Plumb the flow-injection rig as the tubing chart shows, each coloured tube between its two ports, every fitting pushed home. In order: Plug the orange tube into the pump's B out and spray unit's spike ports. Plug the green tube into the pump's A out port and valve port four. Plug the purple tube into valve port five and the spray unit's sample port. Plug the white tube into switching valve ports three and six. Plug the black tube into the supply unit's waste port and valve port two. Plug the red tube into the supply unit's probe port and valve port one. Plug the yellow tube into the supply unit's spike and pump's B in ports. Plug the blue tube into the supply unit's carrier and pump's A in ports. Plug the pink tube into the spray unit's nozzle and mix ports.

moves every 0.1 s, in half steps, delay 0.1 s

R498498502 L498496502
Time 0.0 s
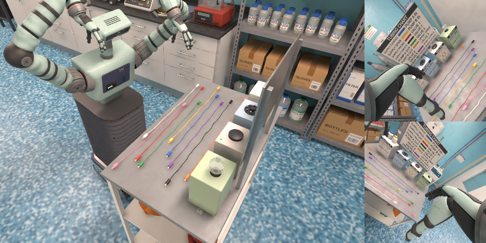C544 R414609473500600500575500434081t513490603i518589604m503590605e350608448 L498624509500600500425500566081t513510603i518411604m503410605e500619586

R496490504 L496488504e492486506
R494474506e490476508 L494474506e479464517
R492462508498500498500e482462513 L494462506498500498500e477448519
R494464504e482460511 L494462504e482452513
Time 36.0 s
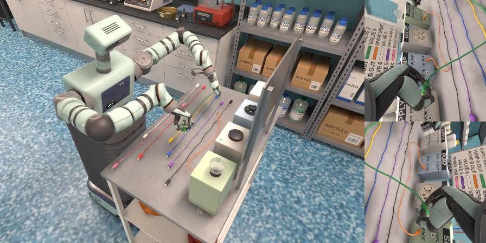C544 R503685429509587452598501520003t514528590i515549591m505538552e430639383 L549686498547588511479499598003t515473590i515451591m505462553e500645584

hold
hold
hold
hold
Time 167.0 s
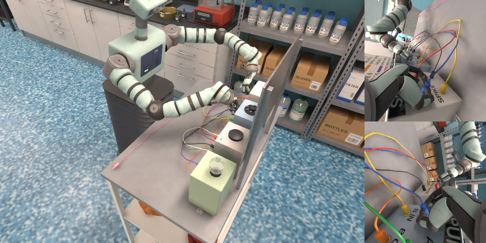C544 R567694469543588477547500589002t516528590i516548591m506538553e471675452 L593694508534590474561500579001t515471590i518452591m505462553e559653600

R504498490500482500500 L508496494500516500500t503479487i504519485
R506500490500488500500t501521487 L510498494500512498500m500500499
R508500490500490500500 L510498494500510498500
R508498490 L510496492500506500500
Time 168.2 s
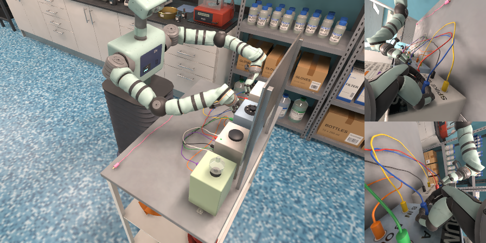C544 R570693467544588482538500593001t518529590i516549591m506538552e474673454 L595694507531591471569500572001t517470589i515452591m505462552e559655594

R498498500t499515491i503484489 L498496500t500484491i503516490
Rt499506497i501494497 L498498500500502502500t500494497i501506497
Rt500499500i500501500 Lt500501500i500500501
Rt500499500 L500498500500500500500i500499500
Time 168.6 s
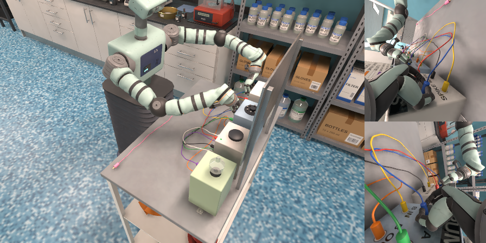C544 R570693467544588482538500593002t518529590i516549591m506538552e474673454 L595694507530591470569500572001t517470590i516451591m505462552e559654595

R498498500t500498500i500502500 Lt500502500i500499500
Rt500498500i500502500 Lt500502500i500498499
Rt500495501i500504500 Lt500505500i500497499
Li500497499
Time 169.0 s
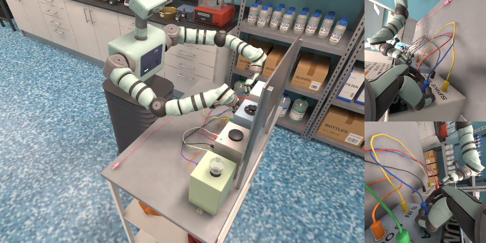C544 R570694467544588482538500593005t518527590i516551591m506538552e474673454 L595694507530591471569501572004t518473590i515449592m505462552e559654595

Rt499498500i499503500m500500502 Lt500502500
Rt498500500m500499505 Lt499500500i499498500m500501503
R494494502t497498500i499503500m500498506 L494494502t498502501i499497501m500501506
R490484504m500499506 L490484504t497502501m500502506
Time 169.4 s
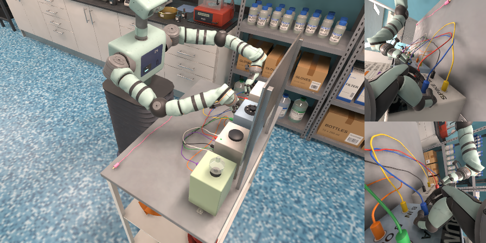C544 R570693467544588482538500593010t517524591i515555591m506537554e474673454 L595694507530591470569501572009t517476590i515446591m505463553e559654595

R482472507m500500505 L484472509500498500500m500501506
R474470509500504500500m500501504 L479470515500494500500i500499500m500500505
R466474507500512500500t499500500 L477474521500490500500t499501500
R458484501500522500500 L479482525500482498500
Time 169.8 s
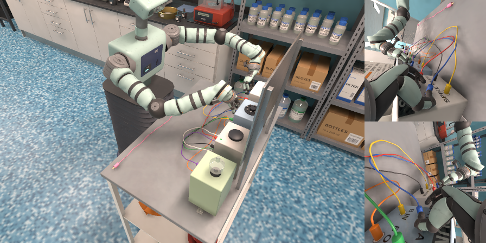C544 R566689469544588481539500592013t515522591i514557591m506536561e471672451 L592690509531591471568500574011t515478591i514443592m505464560e559651599

R454490495500528500500 L481490529500474498500
R450494492500532500500 L481494533500468498500
R446496492500536500500 L479494535500466498500
R446494492500536500500 L479492537502466498500e489466544
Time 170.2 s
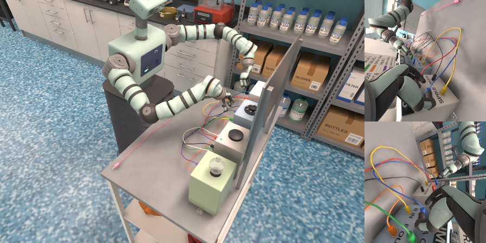C544 R557687468539588472558501582013t514522591i514557591m506537562e462674444 L589688515537590478552499585012t514478590i514443591m505464562e558647611

R446494492500536500500 L479492537502466498500e489464534
R446496490500536500500 L479494535500466500500e487470534
R446496490500536500500 L481494535500466500500
R446492492500536502500 L481494535500466498500
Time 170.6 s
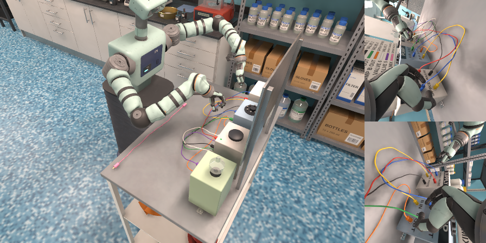C544 R545687465530587462578500562013t514522591i514557591m506537562e453675438 L585687524543590489528499596012t514478590i514443591m505464562e555639621

R446494492500534502500e480496487 L481494535500466498500
R452494492500532500500 L483492531500470498500
R458496493500530500500 L483494527500472498500
R468496495500522502500 L487496522500478500500
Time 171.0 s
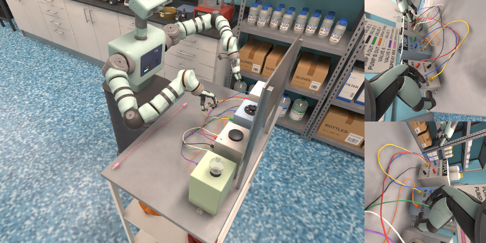C544 R533686463519587455592500540013t514522591i514557591m506537562e447674435 L581686532546589500503499600012t514478590i514443591m505464562e552636627

R478496497500514502500 L492496514502486500500
R488496500 L494496508502494500500
hold
hold
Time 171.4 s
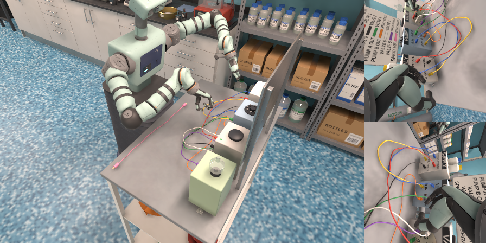C544 R528686462513587453596501529013t514522591i514557591m506537562e446672433 L579685535546589506491498600012t514478590i514443591m505464562e551635628

hold
hold
hold
R496496502
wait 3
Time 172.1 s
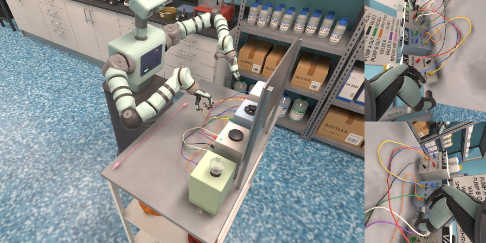C544 R528685462513587453596501529013t514522591i514557591m506537562e446671433 L579686535546589506491498600012t514478590i514443591m505464562e551635628

B500498500
B497490500
B493479500
B491468500
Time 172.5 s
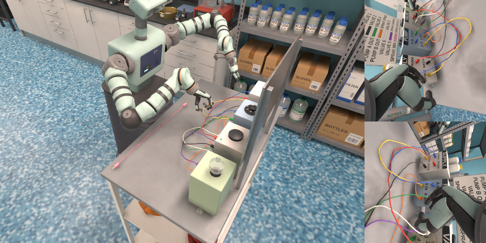C544 R527686461513587453596502529013t514522591i514557591m506537562e444671432 L578686534545589505491498600012t514478590i514443591m505464562e550635627

B488459500
R492498494 B485451500
B483445500
B482441500
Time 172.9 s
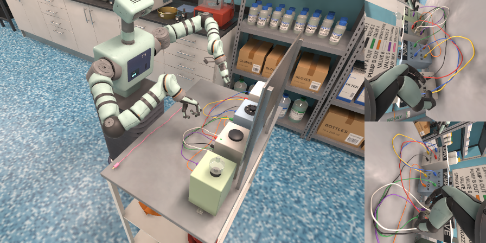C544 R510686447513587453596501529013t514522591i514557591m506537562e430671420 L561685520546589506491498600012t514478590i514443591m505464562e536634615

B482439500
B482439500
B482441500
B484446500
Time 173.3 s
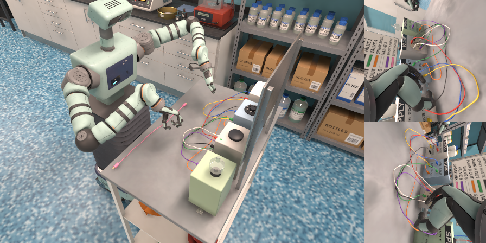C544 R485686427513587453596501529013t514522591i514557591m506537562e404671398 L537685500546589506491498600012t514478590i514443591m505464562e509635593

B486451500
B488459500
B490469500
B493479500
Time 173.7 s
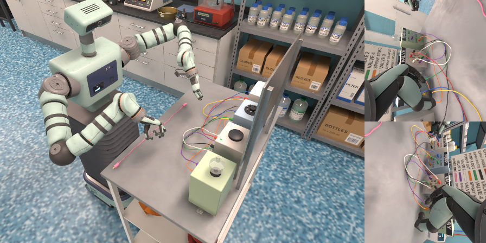C544 R471686415514587453596501529013t514522591i514557591m506537562e391672388 L523685488546589506491498600012t514478590i514443591m505464562e497635583

B497490500
hold
hold
hold
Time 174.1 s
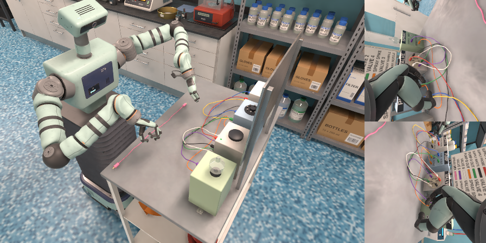C544 R469686413513587453596501529013t514522591i514557591m506537562e387671384 L520686486546589506491498600012t514478590i514443591m505464562e492635579

hold
hold
hold
hold
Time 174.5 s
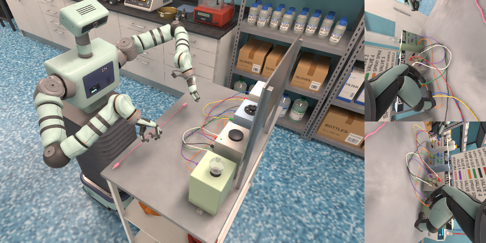C544 R469685413513587453596501529013t514522591i514557591m506537562e387671384 L520685486546589506491498600012t514478590i514443591m505464562e492635579

hold
R492500500500504500500 L496500506500496500500
R480504499500510500500 L490504512500490498500
R468510499500516500500 L485510520500484498500
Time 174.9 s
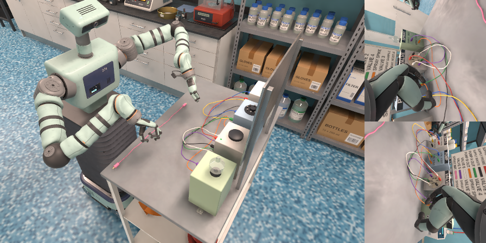C544 R468686413512587453596501526013t514522591i514557591m506537562e386671384 L520686487546589507489498599012t514478590i514443591m505464562e492635579

R458514497500522500500 L481514527500480498500
R448518494498528500500 L477518533500474498500
R444522494498532500500 L475522537502470500500
R442522494500532500500 L475524537502468500500
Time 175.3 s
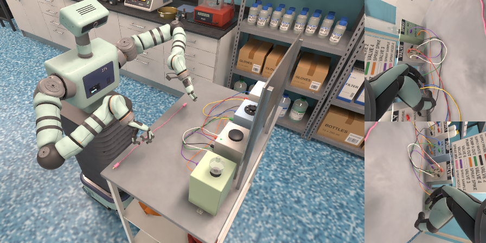C544 R456691412502587450600500505013t514522591i514557591m506537562e381671382 L515691495544588516469498595012t514478590i514443591m505464562e491636582

R440522494500534500500 L477524537500468498500
R440524494498534502500 L477524539500468498500
R440524494498534502500 L475522539502468498500
R440522494500534502500 L475522539502468498500
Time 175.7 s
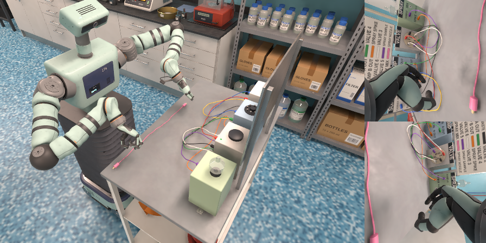C544 R443697410490587451598500480013t514522591i514557591m506537562e377669380 L510697504540587527446499584012t514478590i514443591m505464562e491637583

R442524492500534502500 L477526537502468498500
R448528492498534500500 L479530533500468498500
R454534491498534500500 L483536529500470498500
R466538491500530502500e508478498 L489538522502474498500
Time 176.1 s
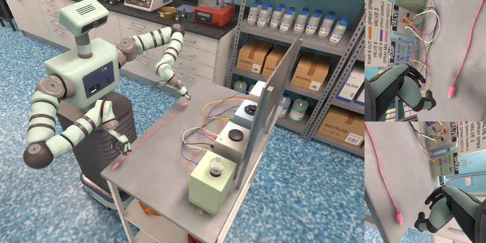C544 R432703409480586454591499458013t514522591i514557591m506537562e375665379 L506703511535587535430500571012t514478590i514443591m505464562e492640581

R478538491500524502500e512478498 L496536514502478498500
R488528494500518502500e514486500 L500528508500484498500
R494518496500512500500e510494502 L500518504500490500500
R496508500e504498500 L498508502
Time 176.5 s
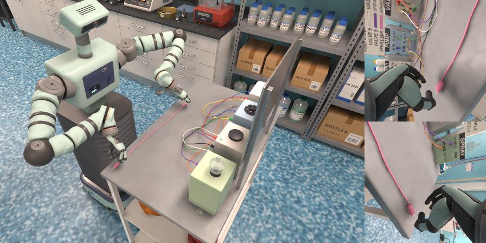C544 R428711407471586458583500444013t514522591i514557591m506537562e377661379 L505711514530586540420500560012t514478590i514443591m505464562e495645577

hold
hold
hold
R496512502t500501500 L496510500
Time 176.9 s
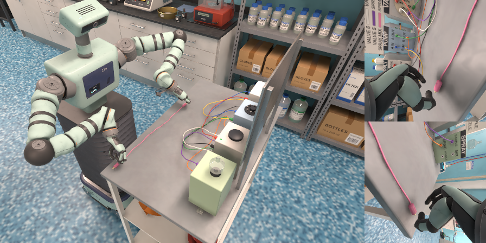C544 R428711406471586458582500443013t514522591i514557591m506537562e377661379 L505712514529586541419500559012t514478590i514443591m505464562e495646576

R496524502i500499500 L494524498500498500500t500499500i500501500
R496526502 L496526498
R496524502 L496522498
R496522502500500500500 L496520500e504508492
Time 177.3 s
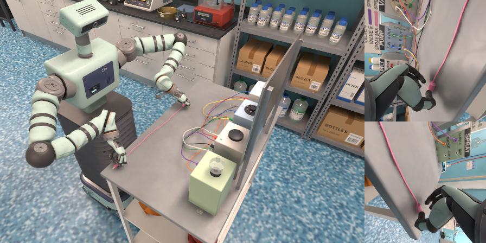C544 R427717406471586458582500443012t514522591i514557591m506537562e377665379 L505717513529586541419500558012t514478591i514444591m505464562e496649574

R496518502 L498516502
R498510502 L498510502
hold
R498502502
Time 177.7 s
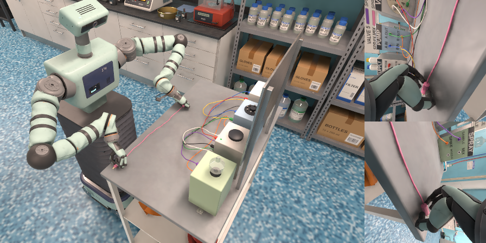C544 R427720407471586458582499443011t514523590i514556591m506537562e376668380 L504720513529586541419500558011t514477590i514443591m505464562e497650573

hold
Rt501501500i500498501 Lt501498501i500502501
Rt501504500i500496501 Lt501496501i501504501
Lt501496500
Ri501495500 Li501505500
Rt501502500i501495500 L498502502t501498500i501505500
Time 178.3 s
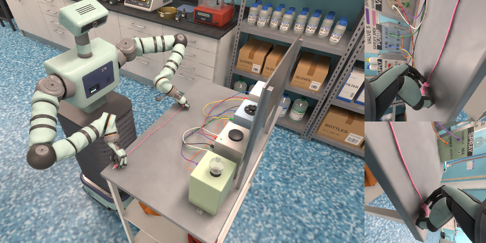C544 R427720407471586458582499443007t514526590i515555591m506537562e376668380 L505720513529587541419500558007t514474590i515446591m505464562e497650573

hold
Ri500496501 Lt500503500i500504500
Rt500502501i500496501 Lt500503500i499500501
Rt501499500i500499500 Lt500498499i500503499m500500499
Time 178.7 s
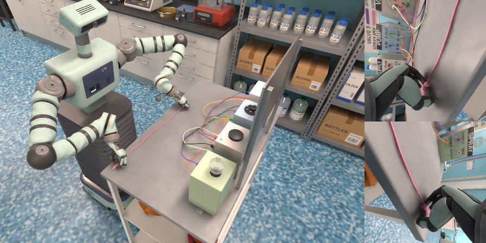C544 R427720407471586458582499443004t514527590i515551591m506537562e376668380 L505720513529587541419500558004t514474590i515450591m505464562e497650573

Rt501504498i501496498m500500498 Lt501492497i501507497m500500497
Rt502508495i502492495m500500497 Lt502489495i502510495
Rt502509496i502491496 Lm500500497
Rt502510496i502490496m500500497 Lt502490496m500500497
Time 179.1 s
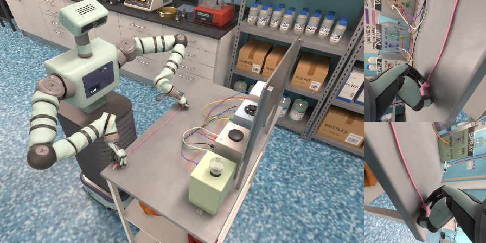C544 R427720407471586458582499443003t515528589i516550590m506537560e376668380 L504720513529587541419500558003t514473589i515451590m505464559e497650573

Rm500500497 Li502510496
Lm500500497
Rm500500497
hold
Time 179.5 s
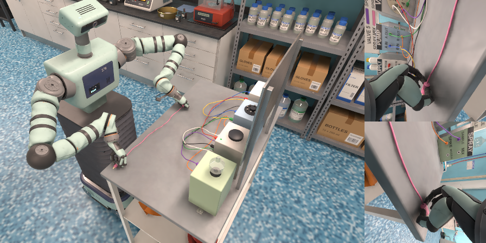C544 R427720407471586458582499442002t515528590i517550591m506537557e376668380 L504720513529587541419500558002t515472590i517451591m505464556e496650573

R498500502 L498500500m500500498
R500488506m500500498 L496490498
R504472510 L494478496
R512452512500496500500t501509496m500501498 L492460490500502500500t500492496i500508495m500499499
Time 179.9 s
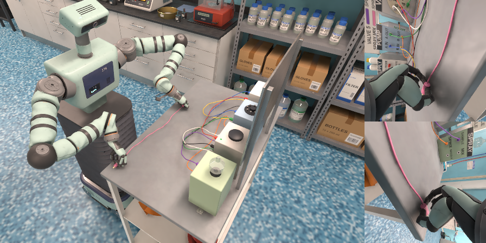C544 R428718407471586458582500443002t515528590i517549591m506537554e377667380 L504719513529587541419500558002t515472590i517451591m505464554e497650573

R518442515500492500500t501506498i499494498e528446501 L490448486500504500500t500495498i499505497m500499499
R530444515500484500500t501504498i499495498m500501499e522458501 L495446480500510500500t500497499i499504498
R542454513502476502500 L501450472500516500500m500499499
R548458512502470502500t501505498 L507454464500522500500
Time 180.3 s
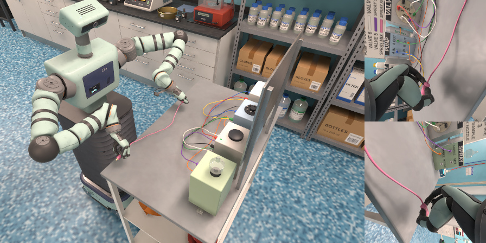C544 R434707410475586456587500451003t515528590i516549592m506538553e382658380 L503708509531587539422500563003t515472590i515451591m505463553e496645573

R552460510500466500500t501506497i501494497 L509456458500528500500
R552460510500466498500t501508497i501493496 L509456456500530500500
R552460512502466498500t501509496i501492495 L511456458500530502500t500495498
R552460512502466498500t501510496i501491495 L511456458498530502500t500496499
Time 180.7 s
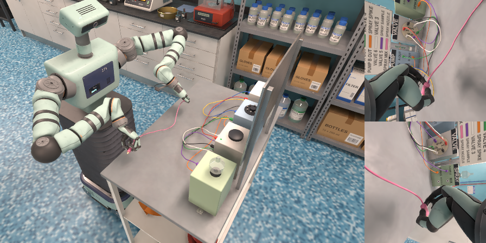C544 R446698412486587452596501474003t515528590i516549591m506538553e383659380 L506699499538587532437499578003t515473590i515451591m505462553e496640572

R552460512502464498500t501511495i502490495 L509458458498530500500t500495498i501505497
R552462512502464500500t501512494i502489494 L509458460498528500500t501494497i501506496
R550462510500466500500 L509460462498526502500t501495498i501505497
R546464507500470498500 L509464468498524502500t501496499i501504498
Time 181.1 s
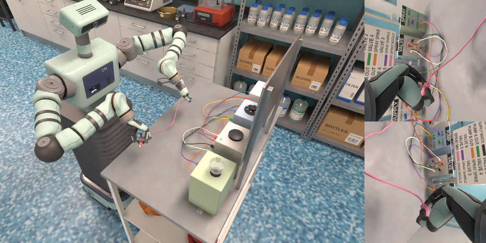C544 R458690415498587451600502500003t515528590i515549591m506538553e385659381 L509690490543587522456499590003t515472590i515451591m505462553e495637573

R538472509502476498500 L507470474498520500500
R526478507502482498500 L503478482500514500500
R516484505500488498500 L500484488500508500500t500496498
R506490502500494498500t501508497i502492496 L500492494
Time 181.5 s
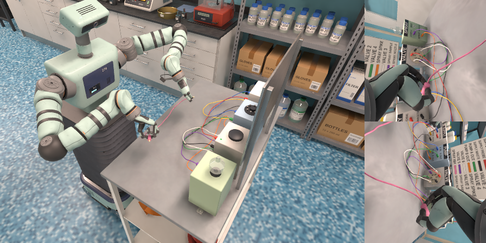C544 R467685416507587452599501517002t515528590i515549592m506538553e388659382 L511685484545588516469499595003t515473590i516451591m505462553e495636572

Rt500505498i501494497 L498496498
R498498500
hold
hold
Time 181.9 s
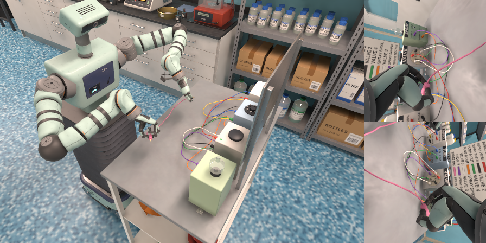C544 R467684416508587452598501519003t515528590i515549592m506538553e388659382 L511684483546588516469499595003t515473590i516451591m505462553e495636571

hold
L498498502500502500500 B502497500
B507488500
B515476500
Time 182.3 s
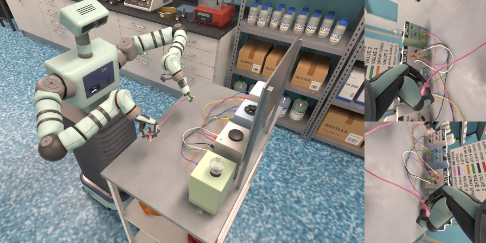C544 R467684416508587452598501519003t515528590i515549592m506538553e388659382 L511684483546588515470499595003t515473590i516451591m505462553e495636571

B522465500
B527456500
B529452500
B529452501
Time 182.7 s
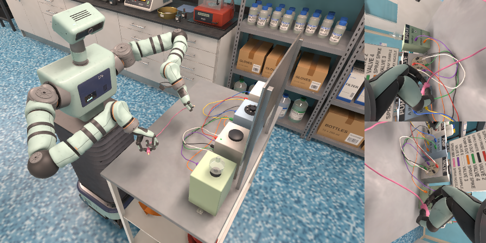C544 R467685391508588453598501519003t515528590i515549592m506538553e387660358 L510684458546588516470499595003t515473590i516451591m505462553e495636547

B527456501
B523463500
B517473500
B509485500
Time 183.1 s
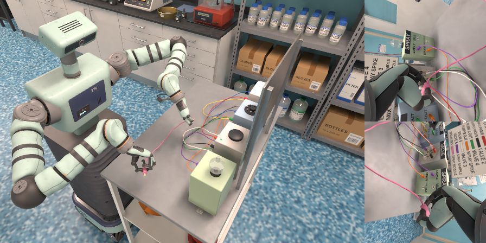C544 R466685373509588453598501519003t515528590i515549592m506538553e387659342 L509684441546588516470499595003t515473590i516451591m505462553e494636532

hold
hold
hold
hold
